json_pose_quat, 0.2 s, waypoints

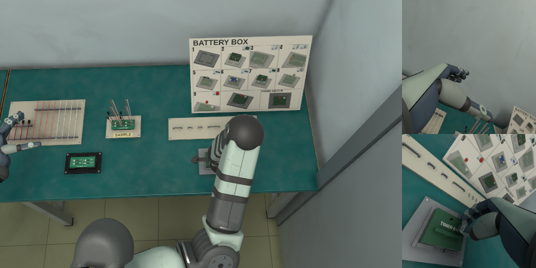R 410 -377 43, 1 1 -100, 80 -60 0, 8, tips 13 29 104, 20 50 105, 5 50 106, -8 36 47. L 526 147 388, 30 -95 -9, -95 -28 -13, 81, tips 13 10 103, 18 -89 104, 3 -89 105, -11 -90 102. Base. Camera -4 -146 1279, 38 -14 -92, -33 -94 0
{"right": {"position": [0.410, -0.377, 0.043], "rotation": [0.003, -0.895, -0.446, -0.009], "gripper": 0.008, "thumb": [0.013, 0.029, 0.104], "index": [0.020, 0.050, 0.105], "middle": [0.005, 0.050, 0.106], "ring": [-0.008, 0.036, 0.047]}, "left": {"position": [0.526, 0.147, 0.388], "rotation": [0.362, 0.564, -0.478, 0.568], "gripper": 0.081, "thumb": [0.013, 0.010, 0.103], "index": [0.018, -0.089, 0.104], "middle": [0.003, -0.089, 0.105], "ring": [-0.011, -0.090, 0.102]}, "base": [0.000, 0.000, 0.000]}

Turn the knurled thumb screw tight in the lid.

{"right": {"position": [0.411, -0.375, 0.044], "rotation": [0.003, -0.992, -0.129, -0.007], "gripper": 0.000, "thumb": [0.014, 0.037, 0.102], "index": [0.020, 0.047, 0.104], "middle": [0.005, 0.045, 0.103], "ring": [-0.008, 0.035, 0.048]}, "left": {"position": [0.525, 0.147, 0.388]}}
